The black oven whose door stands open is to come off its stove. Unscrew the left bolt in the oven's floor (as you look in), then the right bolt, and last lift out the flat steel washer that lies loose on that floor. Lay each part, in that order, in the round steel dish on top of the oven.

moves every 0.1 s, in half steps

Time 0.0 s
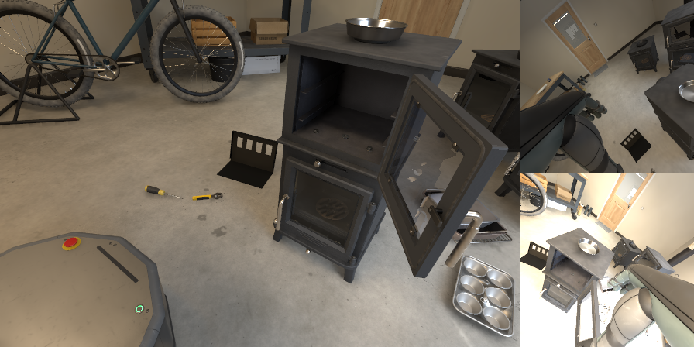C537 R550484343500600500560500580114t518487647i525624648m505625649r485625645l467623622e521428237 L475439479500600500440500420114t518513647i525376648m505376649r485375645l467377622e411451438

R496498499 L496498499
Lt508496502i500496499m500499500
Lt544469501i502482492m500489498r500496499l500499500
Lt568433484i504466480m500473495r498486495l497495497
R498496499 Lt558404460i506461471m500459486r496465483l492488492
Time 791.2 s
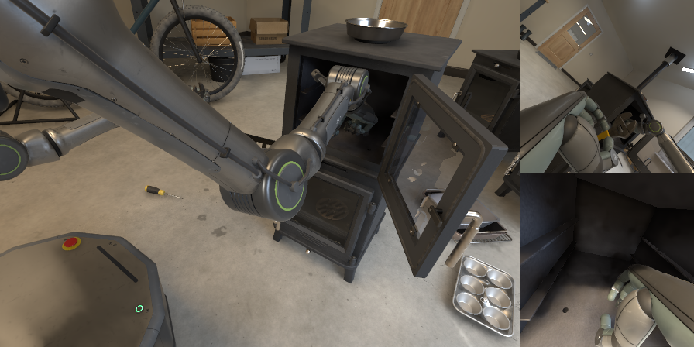C537 R563598435488595529583493555015t520533628i521579630m508552588r488548579l474547571e502565333 L463580440580500440441518421004t521462629i523433630m508447574r488448566l474450560e351590386

R501496498495492492500t500498500i500502500
R501496496490486486500t500497500i500503500
R501496496486480480500
R502496494483478477500
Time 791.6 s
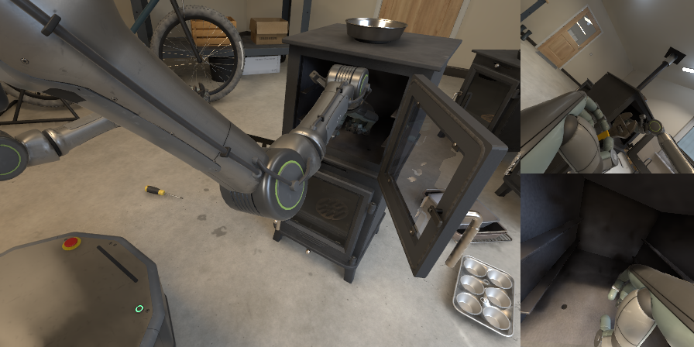C537 R563598434492596525579491560018t520530628i521581630m508552588r488548579l474547571e502565333 L463580440580500440441518421004t521462629i523433630m508447574r488448566l474450560e351590386

R502496494482476474500
R503496493481474471500
R502496494481474471500
R502496494480474473500
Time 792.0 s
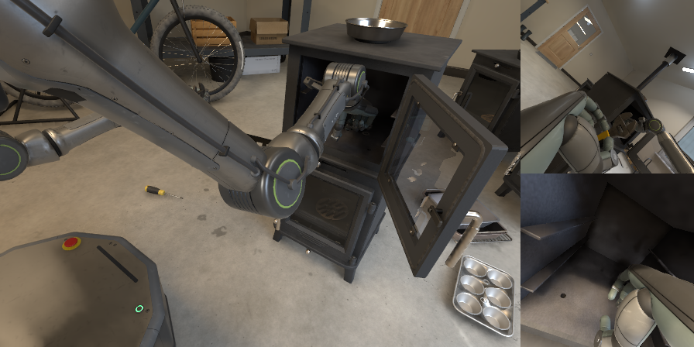C537 R565598433504599515568486572019t520530628i521582630m508552588r488548579l474547571e501565334 L463580440580500440441518421004t521462629i523433630m508447574r488448566l474450560e351590386

R500496494482474474500
R501496492482474474500
R503498493482474474500
R503500493482476474500
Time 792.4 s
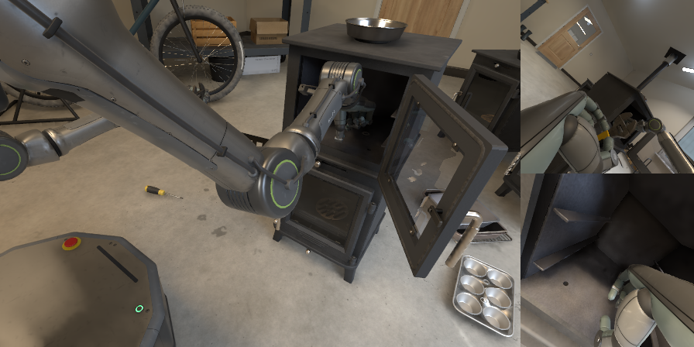C537 R566598431517598506555485582019t520530628i521582630m508552588r488548579l474547571e500565335 L463580439580500440441518421004t521462629i523433630m508447574r488448566l474450560e351590386

R506500496483476472500
R508498497483476470500
R511498500483474470500
R514500503485474471500
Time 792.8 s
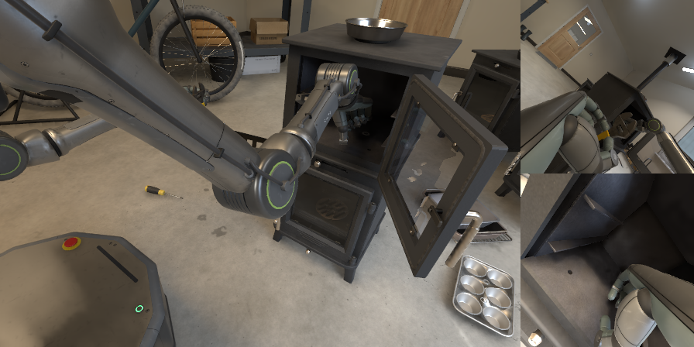C537 R568598431531595500541486590019t520530628i521582630m508552588r488548579l474547571e499566336 L463580440580500440441518421004t521462629i523433630m508447574r488448566l474450560e351590386

R515500506485474471500
R515502506487474472500
R515502506488474470500
R518502505488474470500
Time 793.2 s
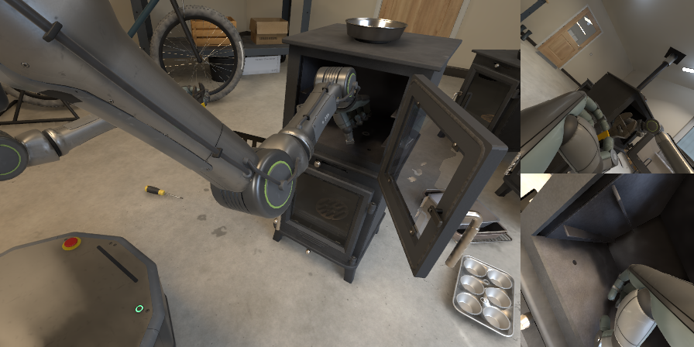C537 R571598432546589499525488596019t520530628i521582630m508552588r488548579l474547571e498566336 L463580440580500440441518421004t521462629i523433630m508447574r488448566l474450560e351590386

R518502505488476470500
R519502505488476470500
R522502510487476472500
R526504516488478474500
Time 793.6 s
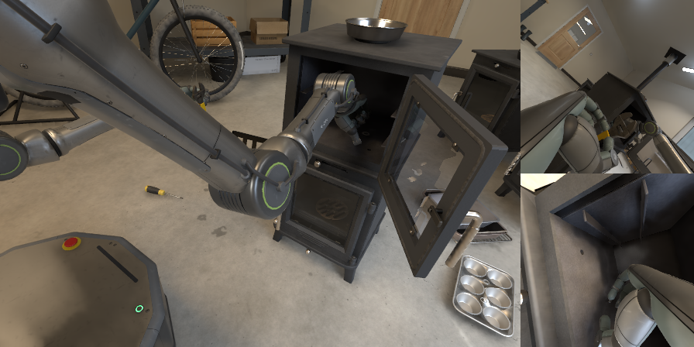C537 R575599433560580500510492599019t520530628i521582630m508552588r488548579l474547571e497567336 L463580440580500440441518421004t521462629i523433630m508447574r488448566l474450560e351590386

R534502528491480479500
R542504537492484486500
R543504544495486490500
R542504546496490494500
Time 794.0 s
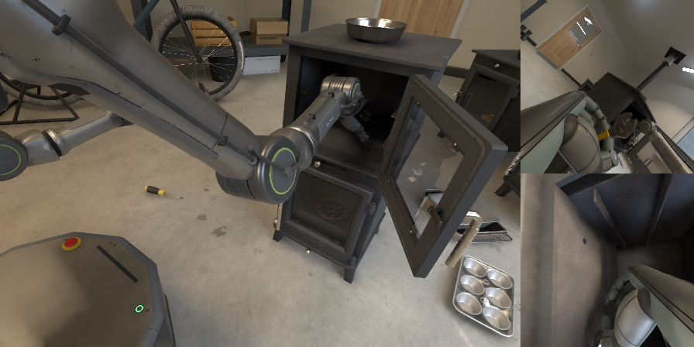C537 R582600438567574503500497600019t520530628i521582630m508552588r488548579l474547571e500562341 L463580440580500440441517421004t521462629i523433630m508447574r488448566l474450560e351590386

R536504541
R531500537499496497500
R527500531 Lt505475486i505523483
R523498530
